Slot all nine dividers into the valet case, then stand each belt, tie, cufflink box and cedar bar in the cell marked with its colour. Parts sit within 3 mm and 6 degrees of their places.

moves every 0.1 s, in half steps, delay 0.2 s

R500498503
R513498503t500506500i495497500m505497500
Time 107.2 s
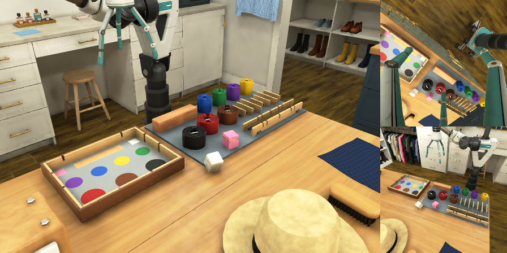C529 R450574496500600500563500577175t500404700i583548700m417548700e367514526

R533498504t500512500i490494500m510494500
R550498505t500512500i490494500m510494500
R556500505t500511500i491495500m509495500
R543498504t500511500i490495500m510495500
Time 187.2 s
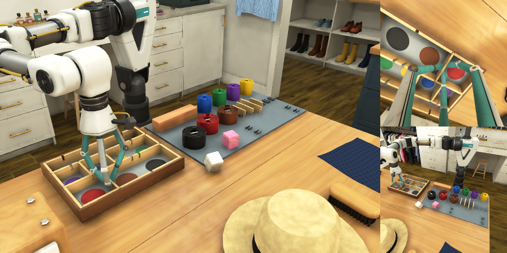C529 R450627406502600498426500432009t500495698i511507700m488507699e372556454

Ri501499499m499499502
Ri502498499m499498503
Ri502494498m500494501
Rt500509497i501495499m500494500
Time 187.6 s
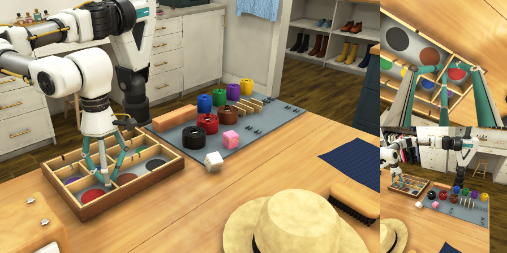C529 R450628406502600498426500432010t500496698i511510699m488510700e372556454

Rt500503499i500498500m500498499
R496500502t500499500i500500501m500501499
R496498502t500499500i501501501m499501499
Rt500499499i502501500m498502499
R499494502t500499500i503502500m497502500
R500490503t500494500i505503500m495502500
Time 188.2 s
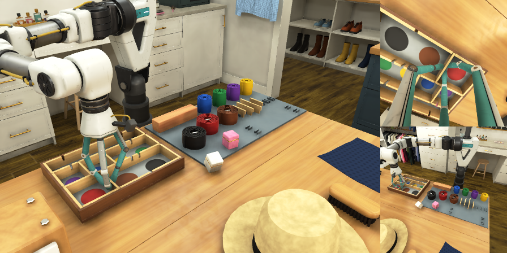C529 R450629406502600498426500432012t500494698i512510699m488510701e372557454

R500470503t500490501i504500500m498499500
R504452508t500490501i501498500m499498499
R522438526t500495501i499497500m501498499
R545438550
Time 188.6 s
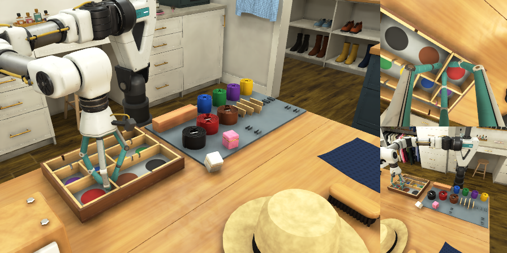C529 R449627406502600498426500432023t500487699i516512700m483512700e372556454

R568454572m500499500
R582470586m500499500
R590484592502500501500
R592492596
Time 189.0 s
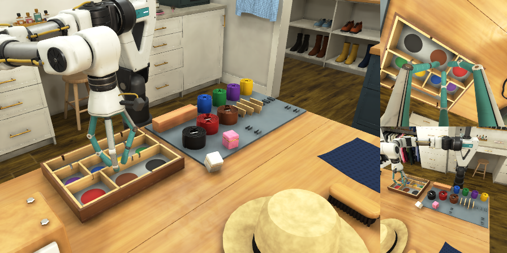C529 R454618411502600498426500432024t500482700i516510699m484510700e375556453

R592496596
R592498596e567494475
R592498596
R592496596
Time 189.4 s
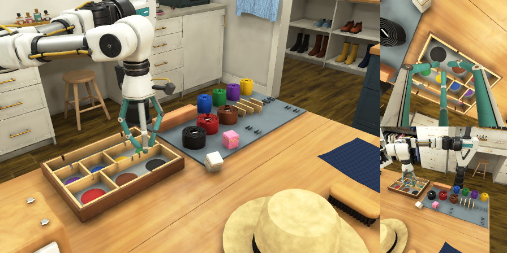C529 R470616427501600498426500432024t500482700i515509699m484509700e385556448

R592498596502502501500
R590498595
R590498595
R590498595e597492492
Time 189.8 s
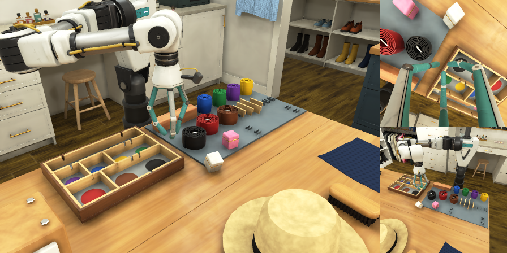C529 R489616446501600498426500433024t500482700i515509699m484509700e400555444

R590498595
R593496595
R592496596
R590498595
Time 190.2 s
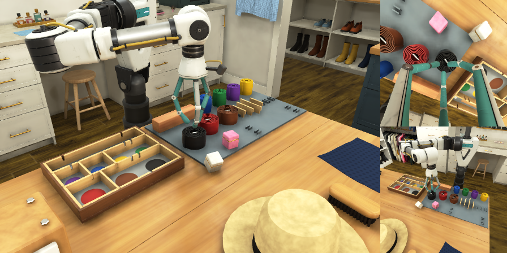C529 R505616463500600498426499433024t500482700i515509699m484509700e420553442

R590498595
R590498595
R590498595503500500500
R590498595e606492541
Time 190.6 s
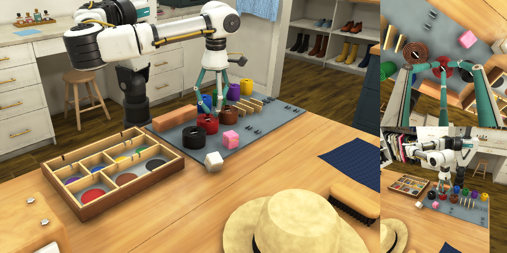C529 R521616480500600499426499433024t500482700i515509699m484509700e441553445

R590498595e604490547
R590498595e603492554
R592500596e603500561
R590500595
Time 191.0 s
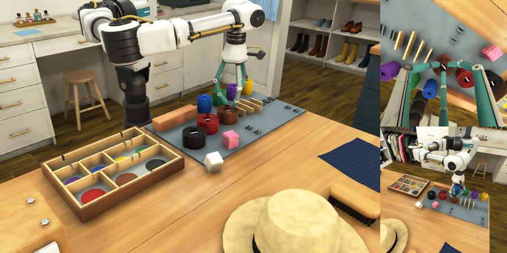C529 R538616497500600500426500433024t500482700i515509699m484509700e462552453

R587506592
R579512583500502500500
R557522563
R535528539
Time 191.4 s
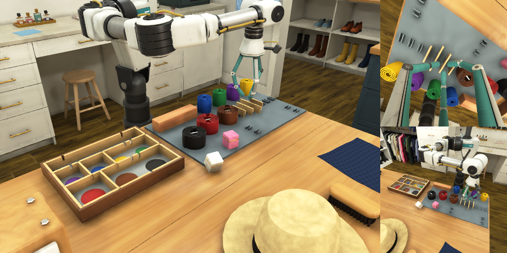C529 R554616514500600500426500433024t500482700i515509699m484509700e480551466

R516522518500500497500
R505510507
hold
hold
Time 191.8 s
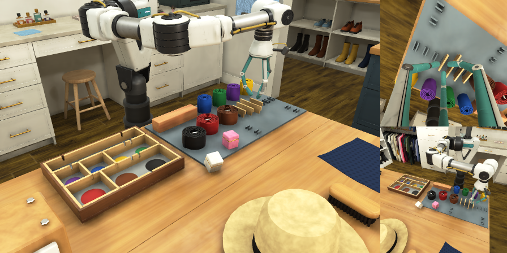C529 R562621522499600500425499434024t500482700i515509699m484509700e489554473

hold
hold
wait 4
R497500503
hold
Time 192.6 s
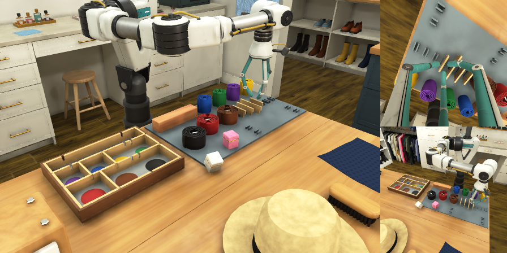C529 R562621522500600500425500434024t500482700i515509699m484509700e488554473

hold
hold
R499510502
R499524502
R497532503
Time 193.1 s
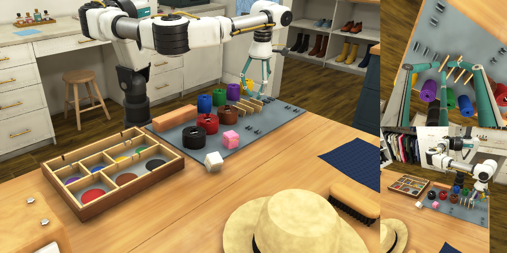C529 R562622522500600500425500434024t500482700i515509699m484509700e488554473

R499528504
R500516503
R500506503
hold
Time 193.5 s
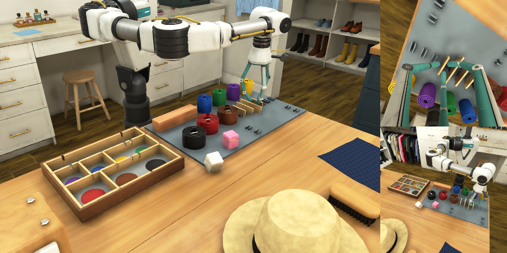C529 R562627522500600500425500434024t500482700i515509699m484509700e488556473

hold
hold
Rt500514498i496497500m504498500
hold
Rt500514497m504498500
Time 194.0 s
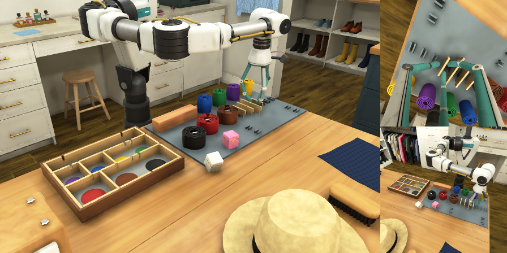C529 R562628522500600500425500434023t500482699i515509699m484509700e488557473

Rt500514496
Rt500514495i497497499m504496499
Rt500513496i496494499m505493498
Ri495490498m506490497
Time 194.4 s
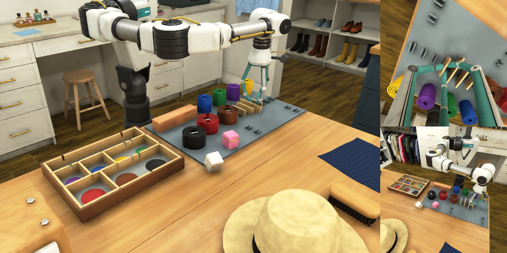C529 R562628522500600500425500434011t500496698i513510700m487510700e488557473

Ri494487497m507486496
Ri493485496m507484496
hold
hold
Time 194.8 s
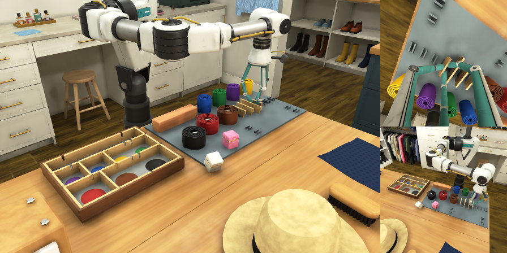C529 R562627522500600500425500434010t500496698i512508700m488509700e488557473

R500476503
R496454502
R481430492
R457424477
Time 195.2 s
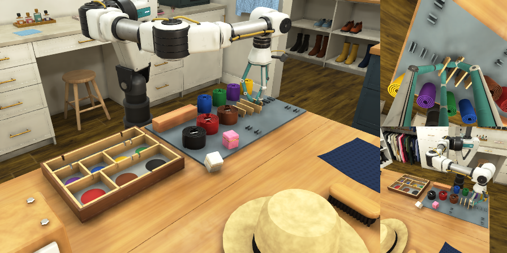C529 R562626522500600500425500434009t500494699i512507700m488507700e488557473

R429438457499500502500
R408460442497500503500
R393480435498500506500
R389490434
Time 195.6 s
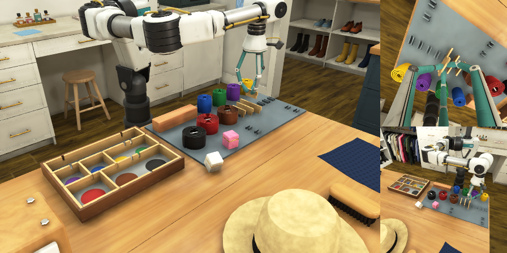C529 R554614517500600499425500434009t500494699i512507700m488507700e483551468

R387494433498500506500
R389496434496500505500
R390498432496500505500
R390498432496500505500
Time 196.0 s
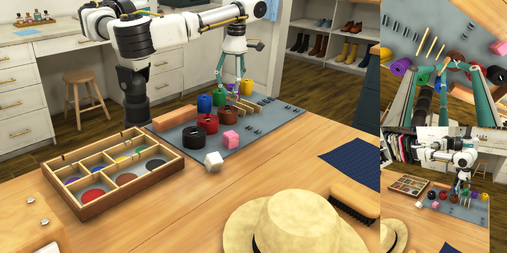C529 R534612504498600498425497434009t500494699i512507700m488507700e466550455

R390498432498500506500
R389498434498500506500e375500467
R389498434498500506500
R389496434496500505500
